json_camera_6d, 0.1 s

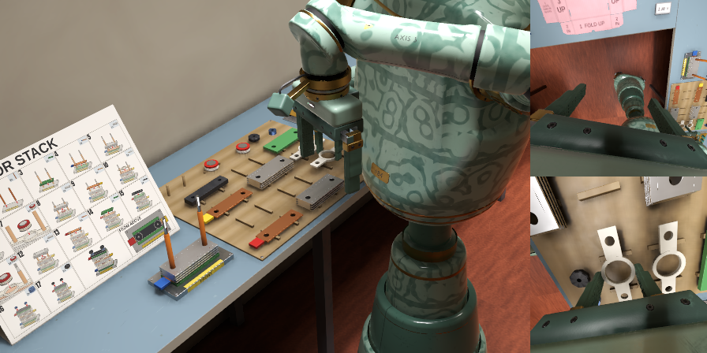R 183 -69 1996, 8 84 54, -75 -31 59, 55. L 93 -16 1013, 8 84 54, -47 -45 76, 110. Base. Camera 1068, -8 -84 -54
{"right": {"position": [0.183, -0.069, 1.996], "rotation": [-0.658, 0.446, -0.606, -0.749, -0.308, 0.587], "gripper": 0.055}, "left": {"position": [0.093, -0.016, 1.013], "rotation": [-0.877, 0.317, -0.361, -0.474, -0.446, 0.759], "gripper": 0.110}, "base": [0.000, 0.000, 0.000]}

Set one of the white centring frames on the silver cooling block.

{"right": {"position": [0.150, -0.070, 1.949], "rotation": [-0.658, 0.447, -0.606, -0.749, -0.306, 0.587], "gripper": 0.050}, "left": {"position": [0.092, -0.016, 1.013], "rotation": [-0.877, 0.318, -0.361, -0.475, -0.447, 0.758], "gripper": 0.110}, "base": [0.000, 0.000, 0.000]}
